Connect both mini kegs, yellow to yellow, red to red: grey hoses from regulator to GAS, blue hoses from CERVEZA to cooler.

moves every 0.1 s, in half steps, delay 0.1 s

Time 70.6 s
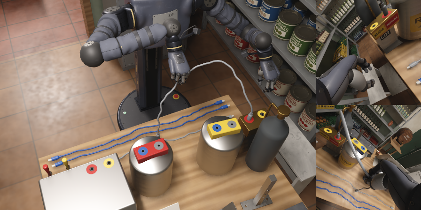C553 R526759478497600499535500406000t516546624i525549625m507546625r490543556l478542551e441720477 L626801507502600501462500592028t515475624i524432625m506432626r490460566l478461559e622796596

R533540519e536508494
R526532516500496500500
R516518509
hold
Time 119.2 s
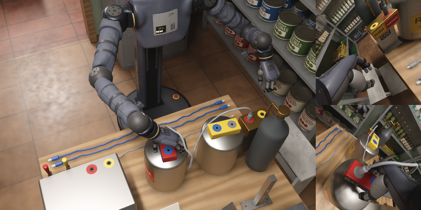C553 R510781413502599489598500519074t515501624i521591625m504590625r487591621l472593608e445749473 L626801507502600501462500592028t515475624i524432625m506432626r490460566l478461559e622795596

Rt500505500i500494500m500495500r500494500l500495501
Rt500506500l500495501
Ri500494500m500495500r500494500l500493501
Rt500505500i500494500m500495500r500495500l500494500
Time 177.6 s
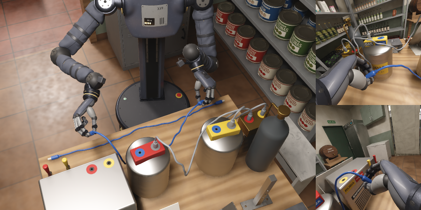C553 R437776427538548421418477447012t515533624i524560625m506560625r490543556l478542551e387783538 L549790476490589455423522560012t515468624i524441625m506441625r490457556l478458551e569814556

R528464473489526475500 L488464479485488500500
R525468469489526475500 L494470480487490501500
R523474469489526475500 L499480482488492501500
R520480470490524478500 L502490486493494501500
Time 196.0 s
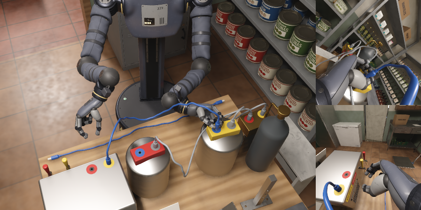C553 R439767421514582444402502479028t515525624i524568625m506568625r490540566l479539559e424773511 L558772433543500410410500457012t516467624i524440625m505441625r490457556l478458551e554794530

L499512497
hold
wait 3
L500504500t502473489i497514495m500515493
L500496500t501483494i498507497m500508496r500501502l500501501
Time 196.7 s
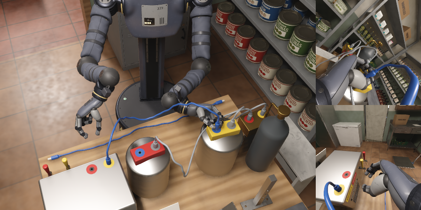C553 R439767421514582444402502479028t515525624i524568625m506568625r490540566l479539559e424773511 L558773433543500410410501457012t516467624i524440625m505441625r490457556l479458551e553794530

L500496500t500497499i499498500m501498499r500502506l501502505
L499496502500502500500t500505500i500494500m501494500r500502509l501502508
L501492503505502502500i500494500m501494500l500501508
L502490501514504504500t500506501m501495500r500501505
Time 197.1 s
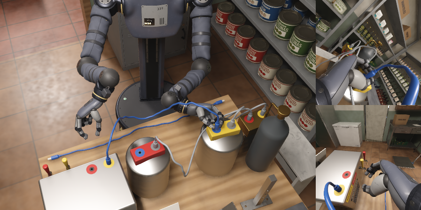C553 R439768420514582444402502479028t515525624i524568625m506568625r490540566l479539559e424773511 L558772433542501409409501458018t515469624i524436625m506436625r490459563l479461557e554795530

L502488501523506508500t500502501i500499500m500498500r500500502l500500504
L503484499528508510500m500501500r500500501
L501482498530510511500m500501500
L501482498531508509500l500500499
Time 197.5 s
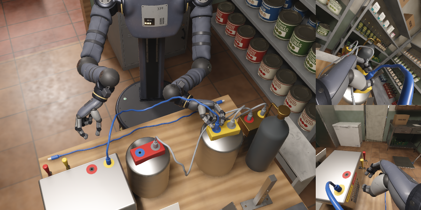C553 R439767420514582444402502479028t515525624i524568625m506568625r490540566l479539559e424773511 L558770433537520409407502463024t515473625i524434625m506434625r490460566l479461562e554794530

L501482498533508510500
L501482498532508512500l500500498e510468478
L501482498530510511500e520462476
L503484497531510509500e512462479
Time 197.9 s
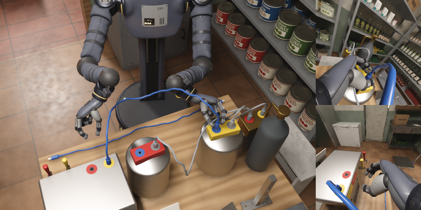C553 R439767420514582444402502479028t515525624i524568625m506568625r490540566l479539559e424773511 L558767433529544415405503469024t515472625i524434625m506434625r490460566l479461560e554789526

L503486497533508510500e498462479
L502488496533508510500
L500490496532508512500
L502492496530508511500e503458479
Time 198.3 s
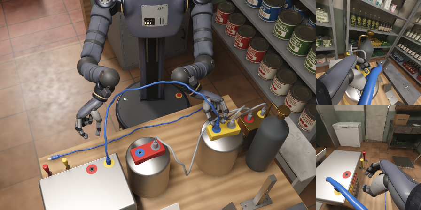C553 R439767420514582444402502479028t515525624i524568625m506568625r490540566l479539559e424773511 L558765433519565426403502476024t515472625i524434625m506434625r490460566l479461560e555780522

L502496496525506509500e514460484
L503498497519506506500
L503500499514504504500
hold
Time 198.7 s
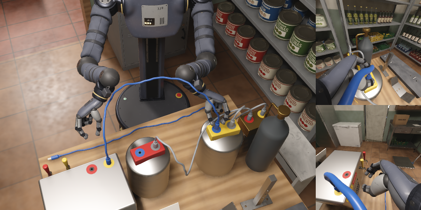C553 R439767420514582444402502479028t515525624i524568625m506568625r490540566l479539559e424773511 L558765432511578438402500481023t515472625i524434625m506434625r490460566l479461560e556772518

L499500502502500501500
hold
hold
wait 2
L498502499t500494499i500504500m500505500
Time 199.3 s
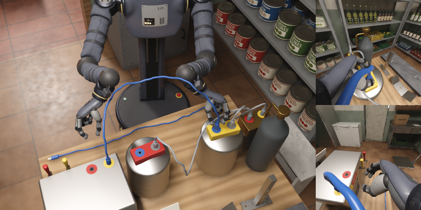C553 R439767420514582444402502479028t515525624i524568625m506568625r490540566l479539559e424773511 L558765433511579440402499482023t515472625i524434625m506434625r490460566l479461560e556771518

L498504499
Lt500495500i500504500m500505500
Lt500497500i500504500m500499500
Lt500497500i500504500m500499500
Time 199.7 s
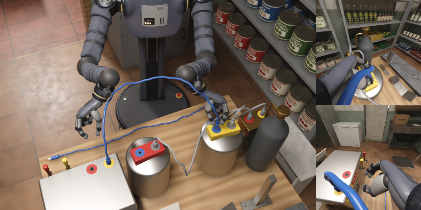C553 R439767420514582444402502479028t515525624i524568625m506568625r490540566l479539559e424773511 L558765432511579439402499482014t515467624i524438625m506438626r490460566l479461560e556772518

Lt500496500i500504500
Lt500496500i500504500
Lt500496500i500504500
Lt500501500i500505500
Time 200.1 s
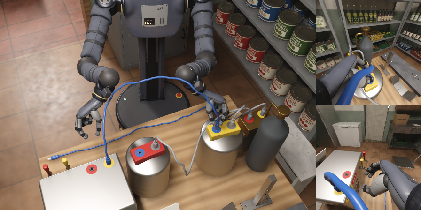C553 R439767420514582444402502479028t515525624i524568625m506568625r490540566l479539559e424773511 L558765432511579440402499482008t515463624i524443625m506437626r490460566l479461560e556772518

Li500505500
Lt500499500i500501500
Lt502483494i498506497m499508497r500500498l500500499
Lt503474490i497510495m499512495r500500497l500500497
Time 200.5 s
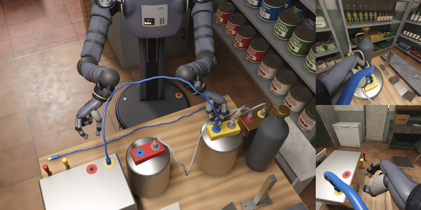C553 R439767420514582444402502479028t515525624i524568625m506568625r490540566l479539559e424773511 L558765432511579439402499482007t515464625i524446626m506437625r490460566l479461560e555772518

Lt503473488i497512494m499513494l501500497
L499500502t504470485i497514494m500515493r500500497
Lt505467482i496515493m499517492r500500497l501499498
Lt505463478i496517491m499520490l500500498
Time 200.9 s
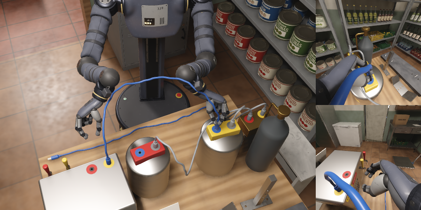C553 R439767420514582444402502479028t515525624i524568625m506568625r490540566l479539559e424773511 L558765433511579440402500482001t515459623i524449624m507438625r490460562l479461556e556772518

Li497518491r500500497l500500498
Lt505463475i500519490m500521490l500500498
Lt505461472i498521488m499522488r500499497l500499498
L496504500t505461472l500499498
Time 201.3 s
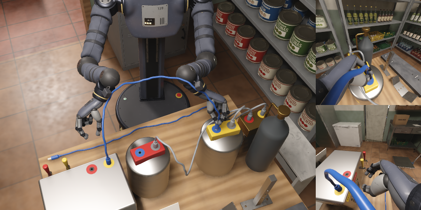C553 R439767420514582444402502479028t515525624i524568625m506568625r490540566l479539559e424773511 L558765432511579440402500481000t518455622i522449624m506439624r490460559l479460554e556772518

L497512497m499523488r499499498l500499498
L498522495t505460472r499499498
L497532492l500499499
L498540490r500499499
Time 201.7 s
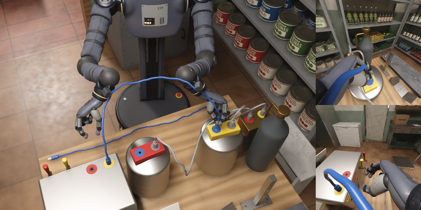C553 R439767421514582444402502479028t515525624i524568625m506568625r490540566l479539559e424773511 L559766432512578439402500481000t518454621i523448624m507439623r490458557l478459552e556772518

L498550490r500498499
L497556492
L495554491m497521491
Lt504462473i494524487
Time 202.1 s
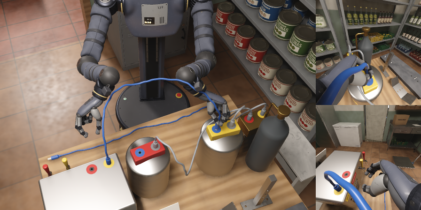C553 R439767421514582444402502479028t515525624i524568625m506568625r490540566l479539559e424773511 L559766432513577437402501481000t519453621i524447625m508440621r490457556l478458551e556773518

hold
hold
L492558490
L488564488
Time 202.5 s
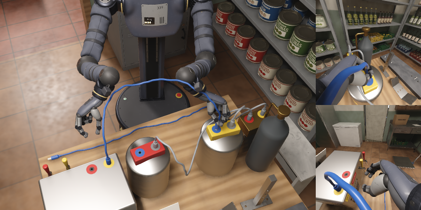C553 R439767421514582444402502479028t515525624i524568625m506568625r490540566l479539559e424773511 L559767432513577437402501481000t519453621i524447625m508440621r490457556l478458551e556773518

L488562488
Lt501468476m497523489
hold
hold
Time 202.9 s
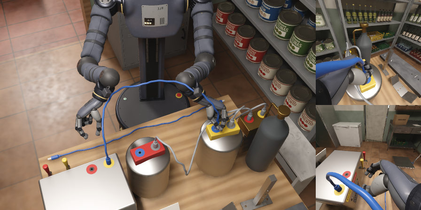C553 R439768420514582444402502479028t515525624i524568625m506568625r490540566l479539559e424773511 L558771429512578438402501482000t520448619i525443626m507442623r490457556l478458551e555774519

hold
hold
L496526500t503471479i493526487m499518490
L498524495t500487492i496515493m499509495r500502502l501501502
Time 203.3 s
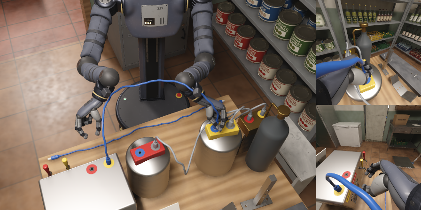C553 R439767420514582444402502479028t515525624i524568625m506568625r490540566l479539559e424773511 L558771429512578438402500482000t519447619i525444626m506443623r490457556l478458551e555774519

L498524495t497512502i499498498m500496500r500503508l500501503
Lt496525505i500490499m501490502r500502506l500501505
Lt496526504i500489500m501489503l500501504
Lt498518503i499491501m501489504r500500502
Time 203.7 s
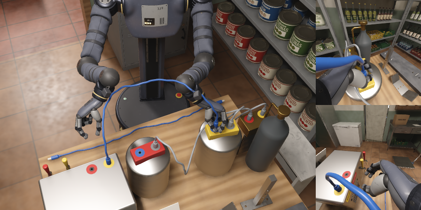C553 R439767420514582444402502479028t515525624i524568625m506568625r490540566l479539559e424773511 L557773429511579439402500482009t516464623i525439624m506440622r490459562l478460555e554774519

Lt500506501i499497501m501489504r500500502l500500502
Lt501500501m500490504r500500502l500500502
Lm500491504r500500502
Lt500498500m500491504r500500502
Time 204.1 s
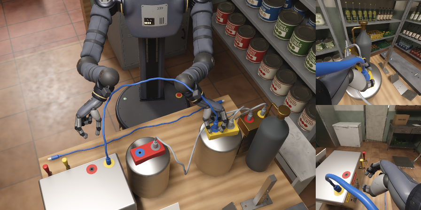C553 R439767420514582444402502479028t515525624i524568625m506568625r490540566l479539559e424773511 L557773429511578439402500482026t515475625i524433626m507435624r490459564l478460558e554774519

hold
Ll501501501
Lm499491503
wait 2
L504508500
L506494505
L508478512
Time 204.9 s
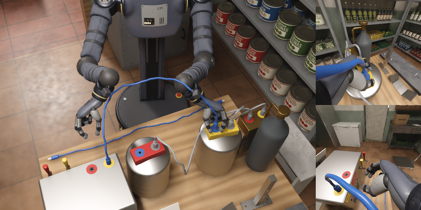C553 R439767420514582444402502479028t515525624i524568625m506568625r490540566l479539559e424773511 L557772429511579439402500482026t515473625i524433626m506430626r490459566l479461559e554774519

L506464516m500499501
L503460517m500506498
L500474511m500507498
L501490503m500506498
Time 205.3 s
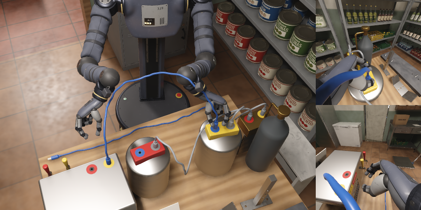C553 R439767420514582444402502479028t515525624i524568625m506568625r490540566l479539559e424773511 L558766432511579439402499482027t515473624i524433626m506429627r490459566l479461559e555772518

L501500498
hold
hold
L499500502
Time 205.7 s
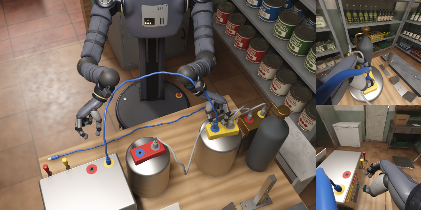C553 R439767420514582444402502479028t515525624i524568625m506568625r490540566l479539559e424773511 L558765432511579440402499482025t515473624i524433626m506433626r490459566l479461559e555772518

hold
hold
L496500500t500499500i500501500m500501500
L488500501
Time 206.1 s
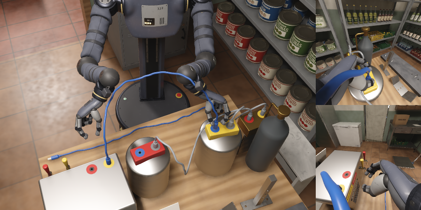C553 R439767420514582444402502479028t515525624i524568625m506568625r490540566l479539559e424773511 L558765432511579440402499482025t515473624i524433626m506433626r490459566l479461559e555772518

L487500501
L491500500
Le504498500
hold
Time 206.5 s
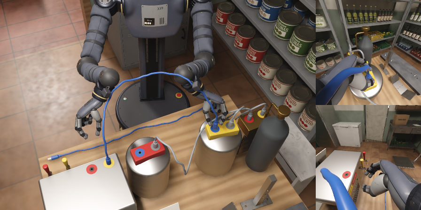C553 R439767420514582444402502479028t515525624i524568625m506568625r490540566l479539559e424773511 L556765432511579439402499482023t515472625i524434626m506434626r490459566l479461559e554772518

hold
hold
hold
L499500508t500498500i500502500m500502500
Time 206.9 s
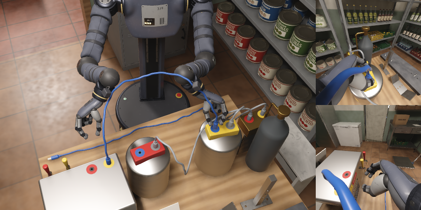C553 R439767420514582444402502479028t515525624i524568625m506568625r490540566l479539559e424773511 L556765432511579439402499482023t515472625i524434626m506434626r490459566l479461559e555771518

L499500513t500495500i500506500m500506500
Lt500495500
Lt500495500i500506500m500506500
Lt500495500i500506500m500500499
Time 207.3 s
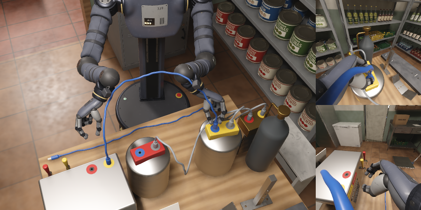C553 R439767420514582444402502479028t515525624i524568625m506568625r490540566l479539559e424773511 L556765434511579440402499482014t515468625i524440626m506438626r490459566l479461559e555773518

Lt500495500i500506500
Lt500495500i500507500
Lt501491497i499506498m500505498
Lt503475489i497514494m500513495r500500497l500500498
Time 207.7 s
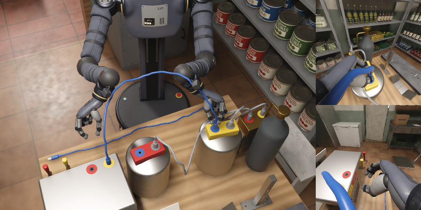C553 R439767420514582444402502479028t515525624i524568625m506568625r490540566l479539559e424773511 L556765434511579439402499482007t515463625i525445627m506438625r490459566l479461559e555773518

Lt503470485i496516492m499517493
L499498502t503474488i496515493m499515494r500500497l501500497
Lt504470485i495517492m499518492r500500497
L498500499498500499500t506466482i494518491m499520490r500500497l501499497
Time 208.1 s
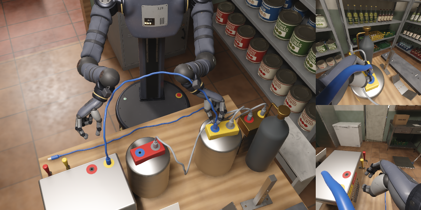C553 R439767420514582444402502479028t515525624i524568625m506568625r490540566l479539559e424773511 L556765434511579440402500482003t514460623i525447625m506439626r490460563l479461557e555773518

Li493516492r500500497
L497500501500500500500t507465480m501522489r500500497l500500498
Lt509462477i494519491m506522489l500500498
Lt509463477i495519490r500499497l500500498
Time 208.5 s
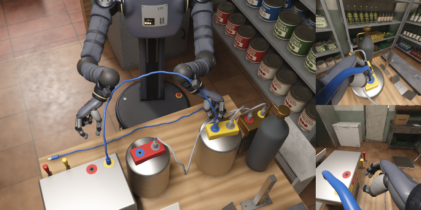C553 R439767420514582444402502479028t515525624i524568625m506568625r490540566l479539559e424773511 L556765434512579439402500481000t511458623i524448625m504438626r490460559l479460554e555773518

L501502498t509466481i495517492m498523489l500499498
Lt510462477i494519490m499526487
Lt510460474i494520489m497527485r499499499l500499499
L501506498t511456470i493522488m494528484l500499499
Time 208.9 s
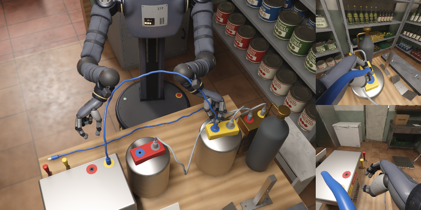C553 R439767420514582444402502479028t515525624i524568625m506568625r490540566l479539559e424773511 L556765434512579439402500481000t511458623i524450624m509438627r490459557l479459552e555772518

L501514494m496529483r500499499
L500524489r500499499
L502534486
L503542484
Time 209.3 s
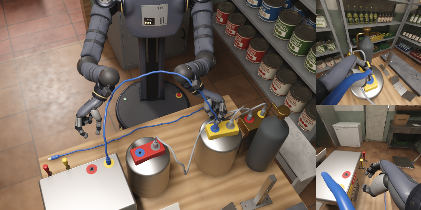C553 R439767421514582444402502479028t515525624i524568625m506568625r490540566l479539559e424773511 L556765433512578438402500481000t510458622i524451624m507438626r490458556l478459551e555773518

L502550486
L501554487
L502548490
hold
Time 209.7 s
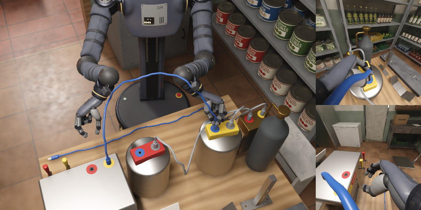C553 R439767421514582444402502479028t515525624i524568625m506568625r490540566l479539559e424773511 L556767433512577437402501481000t510458622i524451624m507437626r490457556l478459551e555774519

hold
R494514493503492503500 L502524495t511459473i494520489m497527486
R485524495506486507500 L500504500t508473486i497509494m498519491r500501502l500501501
R473534501506480511500 L500500500t506500499i500493500m499503497r500502507l501502505
R466536511505474513500 Lt505516502i500484501m499495499r500501506l501502508
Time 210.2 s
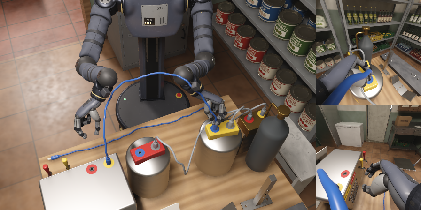C553 R437770421515583446404500474028t515525624i524568625m506568625r490540566l479539559e421775512 L556766433512578439402501482000t510458622i524450624m507437626r490458556l478459551e554773518

R463536519504470515500 Lt506519502i500481501m499494499r500501504
R464538521504470515500 L499500506500500500500t503517502i500483501m499494501r500500502
R465540519506470516500 L500494524501506498500t500506501i500494501r500500502l500500502
R463542519506472516500 L500494548504512495500i500500501m500500501r500500502e498544519
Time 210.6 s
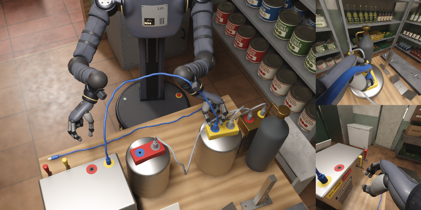C553 R430778425516587453412491454028t515525624i524568625m506568625r490540566l479539559e410781519 L556766433511579440402500482028t516475624i524431625m506432625r490460563l479461558e554773518

R462540520503472517500 L510508570508522493500t499498500i500503500r500500502e488578536
R462540522503470517500 L521524584509528491500r500500502e500594553
R460540521506470516500 L531540586509532489500e528592561
R458542521506472516500 L536552582512532488500e549582566
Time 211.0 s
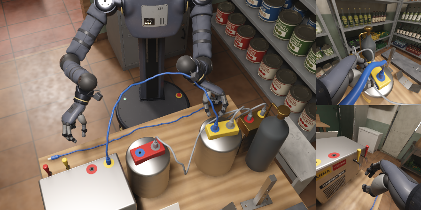C553 R421787429514590460426483435028t515525624i524568625m506568625r490540566l479539559e398784528 L558768447506581442400506497028t515475625i524432626m506431626r490459565l479461560e555788526

R456542520505472513500 L536562575512532488500e560574571
R454542519505470513500 L534564575512532488500e561566578
R452542518507470514500 L532566576514530489500e561558584
R451542517508470512500 L532566576516530490500e552552589
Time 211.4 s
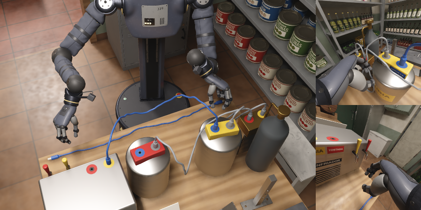C553 R412796434512594467444479420028t515525624i524568625m506568625r490540566l479539559e387784539 L565781464500585448403514522028t515475625i524432625m506431626r490459566l479461560e567804541

R450542515508470512500 L530566575515530491500e541550595
R450542513508470512500 L528566574515528491500
R451542511508470510500 L527564576518528490500
R452542509508470510500 L525564577518528490500
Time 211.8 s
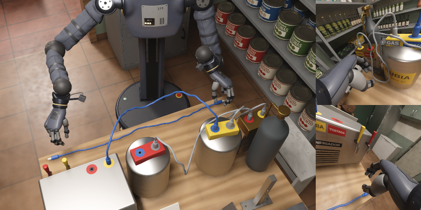C553 R401806437510596475466480408028t515525624i524568625m506568625r490540566l479539559e379781547 L572795481496590458412517545028t515475625i524432625m506431626r490459566l479461560e577815562

R453540507509470509500 L522564578519528491500
R454540505509470509500 L519562579519528491500
R455538502511470509500 L516558577520528489500e547490605
R461540500510470511500 L513556574522526490500e548480598
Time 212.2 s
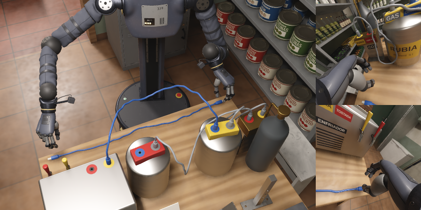C553 R391815439508598484488485402028t515525624i524568625m506568625r490540566l479539559e375778550 L577809499495596471425516565028t515475625i524432625m506431626r490459566l479461560e588818585

R467536496508468510500 L514554567524526491500
R472536494508468510500 L512550562524526491500
R477534492508470510500 L512546551522528490500
R484532491508470510500 L511540538519528491500
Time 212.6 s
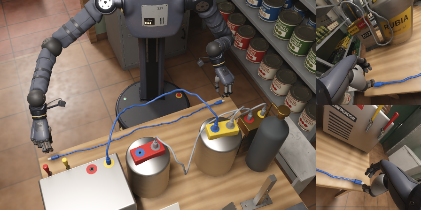C553 R383823439503600493512493401028t515525624i524568625m506568625r490540566l479539559e377777546 L580821514499599489441509580028t515475625i524432625m506431626r490459566l479461560e597813605

R493526492507474510500 L512530523517524492500
R499520493506482507500 L510522511514518493500
R500512496502488505500 L507514503509512495500
R499504497501494503500 L503506499504506500500
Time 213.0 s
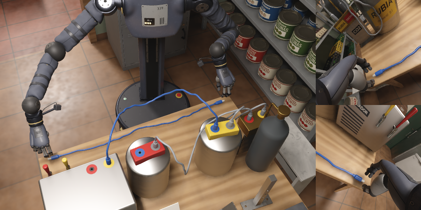C553 R380829438498600499531499405028t515525624i524568625m506568625r490540566l479539559e382777539 L583828521504600501457501590028t515475625i524432625m506431626r490459566l479461560e604807611

R500502500 L500500500502502501500
L500500500
hold
hold
hold
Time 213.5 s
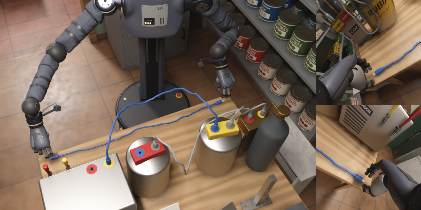C553 R380830437497600499533500406028t515525624i524568625m506568625r490540566l479539559e383777538 L583829521505600503460499591028t515475625i524432625m506431626r490459566l479461560e605806611

hold
hold
R508510497 L498510490499502502500
R516524494500498500500 L496524480497502501500
R519538493 L495538478497502501500
